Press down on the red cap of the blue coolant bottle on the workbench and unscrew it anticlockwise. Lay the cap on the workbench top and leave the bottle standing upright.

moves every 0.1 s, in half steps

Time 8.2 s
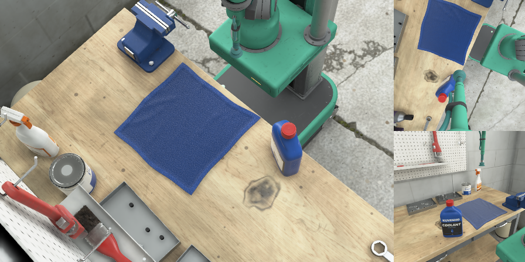C566 R489782423497600497521503598040e507740513

R498498500
R502502496498514500500
R507506491496534500500
R511508487492548497500
R514508483488556495500
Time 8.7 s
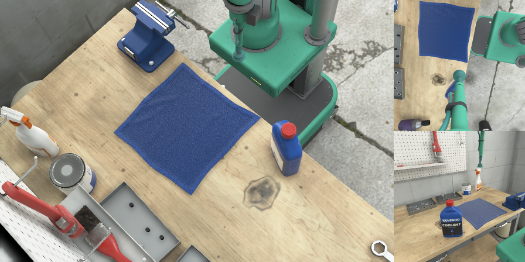C566 R491783421497600494547507588040e507740514

R514508483486560495500
R514510483485560493500
R516510483481558490500
R516508483481558490500
R516508481483560488500
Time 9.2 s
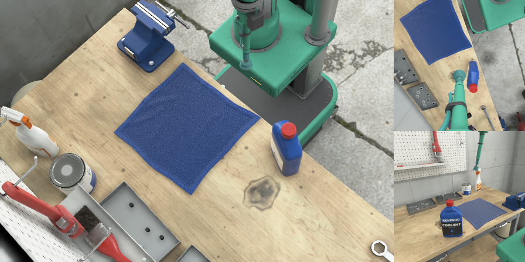C566 R496786416497598481587512549040e507741520

R516510479485562485500
R516510481487564483500
R518510481491564483500
R518510481492564481500
R518510481490566479500
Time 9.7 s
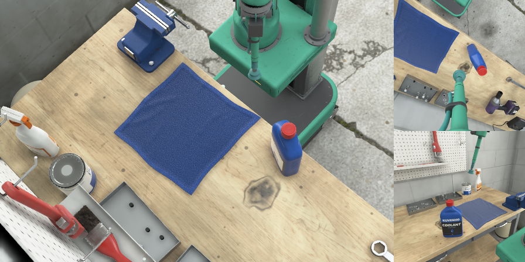C566 R501789410498596472599499490040e506742523

R518510483490566479500
R518510481494566477500
R518510481496566476500
R518510481498568476500
R518510481498570476500
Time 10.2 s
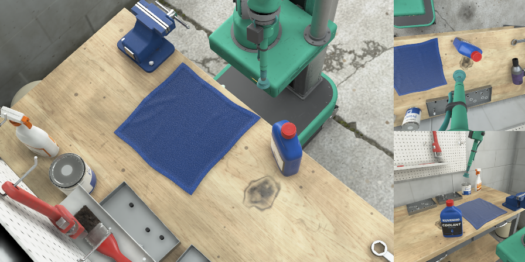C566 R506792405500595469572479434040e505742522

R518512481498570476500
R518512481498568474500
R518512481498568474500
R516512483500570476500
R516510483500570476500
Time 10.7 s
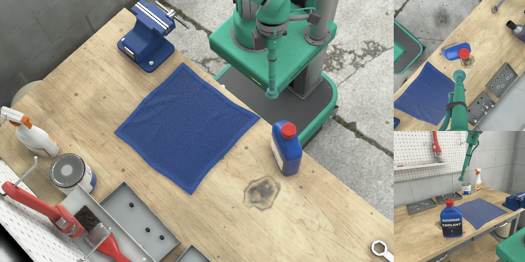C566 R511796400501595469511469406040e505741518

R516510483500570474500
R515512485500570474500
R515512485500570476500
R515512485502572476500
R514514483506574476500
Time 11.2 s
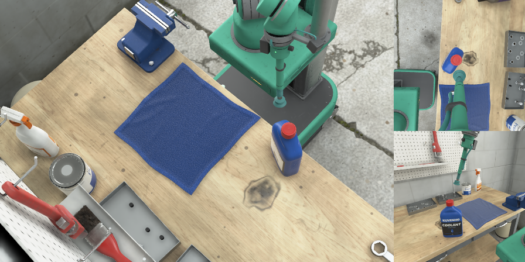C566 R515800395502595470444476421040e505741514

R514516483512576477500
R514516483514578477500
R511516485514580481500
R509514487514578483500
R509512489509566487500
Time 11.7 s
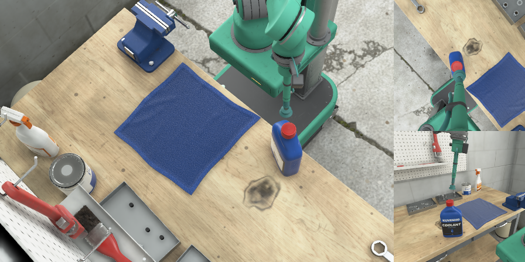C566 R519804391502598481403498478040e506741501

R505510492505550490500
R502504498503528494500
R500500500
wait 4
R498498502
hold
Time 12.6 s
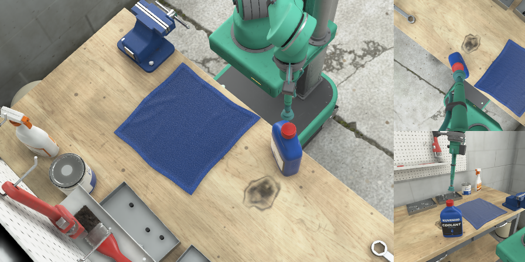C566 R520805390502598482400501495040e506741498

hold
R503520492510510501460
R507544485520520502500
R508550483524522502500
R503538492520518500500
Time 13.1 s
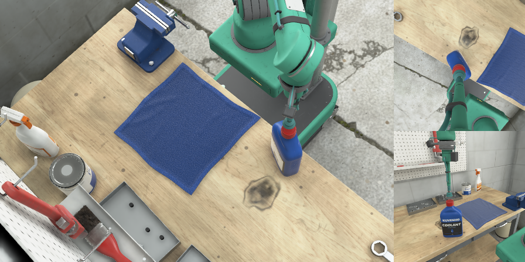C566 R521814387500600496400500508000e508742487

R500534498512510499500
R498534502504504500500
R500534502
R500534502500500500500
R498536502
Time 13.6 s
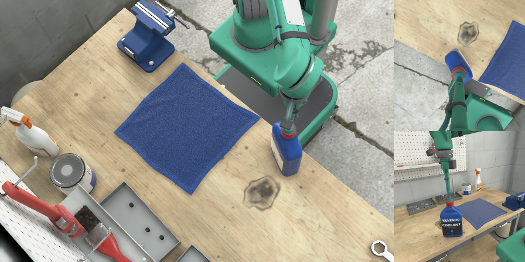C566 R521821387500600499401500511000e508743482

R498550502504500500500
R500562502506500501500
R500564502506500501500
R500552502
hold
hold
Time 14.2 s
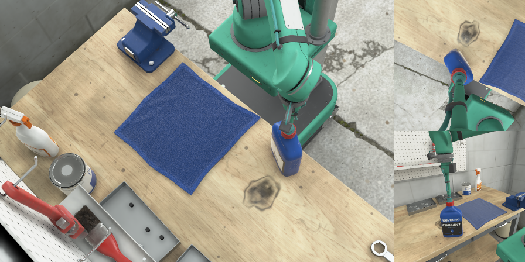C566 R521824387500600499401500511000e508744482

R498550504506482503500
R496550504506464501500
R496550504506442501500
R496550502506424501500
R498550502506416501500
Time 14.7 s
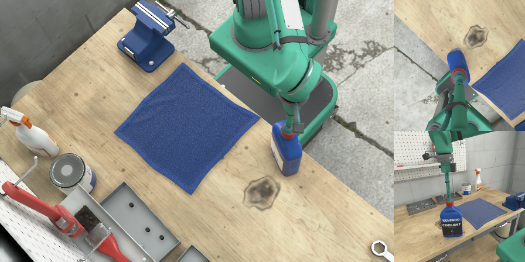C566 R521824387500600500403500474000e508744481

R498550502506414501500
R498550504506414501500
R498550504506416501500
R498550504506416501500
R498550504506416501500
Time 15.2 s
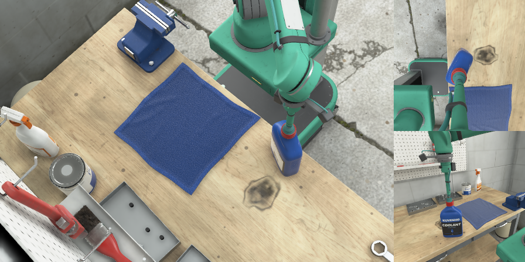C566 R521824387500600499449500414000e508744482

R498550504506416501500
R498550504506416501500
R498548504506416501500
R497548506506416501500
R497548506506416501500
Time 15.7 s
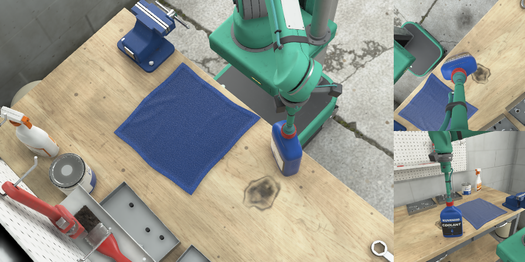C566 R521824387500600499516499401000e508744482

R497548506506416501500
R497548506506416501500
R497548506506416501500
R497548506506416501500
R497548506506416501500
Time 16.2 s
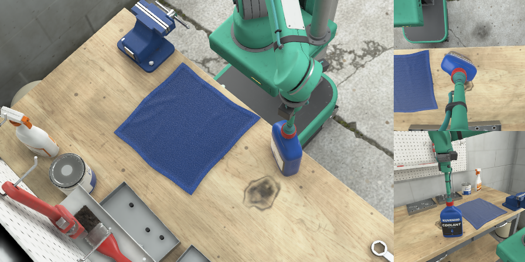C566 R521824387500600499584499446000e508744482

R497548506506416501500
R495548508506416501500
R495548508506416501500
R495548508506416501500
R495548506506416501500
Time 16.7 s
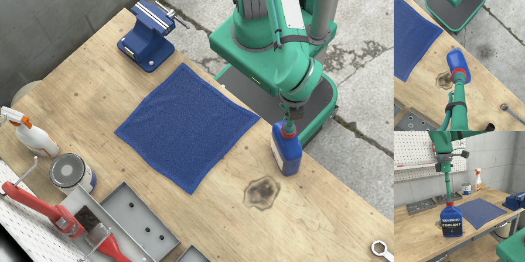C566 R521824387500600500598500520000e508743482

R495548506506416501500
R495548506506416501500
R495548506506416501500
R493548505506416501500
R493548505506416501500
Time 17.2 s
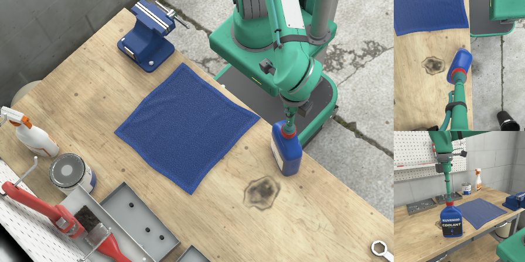C566 R521824387500600500556500583000e508743482

R493548505506418501500
R493548505506418501500
R493548505506416501500
R494548503506416501500
R494548503506416501500
